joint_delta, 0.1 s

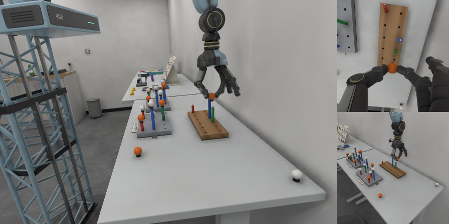R joints -6 58 3 104 -7 18 -4, 688 87 164, 0 0 -100, 95 30 0, 20, tips 0 -24 174, 30 94 176, 0 20 177, -30 97 175. Torso joints 843. Camera 635 -721 364, -16 93 -32, 99 14 -8

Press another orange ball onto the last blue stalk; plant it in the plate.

R458491499495511516527485t500536481i500501500m500446463r500498501
